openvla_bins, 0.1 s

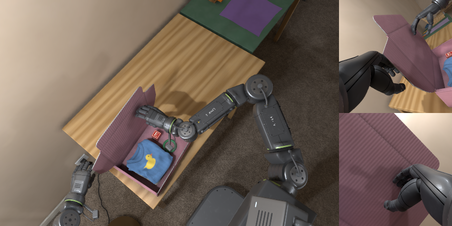R -107 24 975, -60 -1 80, -66 -57 -50, 44, tips 12 11 104, 17 68 106, 4 67 105, -11 68 102, -24 70 92. L -286 218 911, 9 -17 98, -6 98 17, 26, tips 13 -20 105, 18 -58 105, 3 -59 105, -11 -60 102, -23 -60 92. Base. Camera 1116, -4 -40 -92

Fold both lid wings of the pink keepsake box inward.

128 128 128 128 128 128 142 128 128 128 128 128 128 128 128 128 128 128 128 128 128 128 133 128 128 126 127 127 84 128 128 128 128 128 128 128 128 128 128 128 128 128 128 128 128 128 128
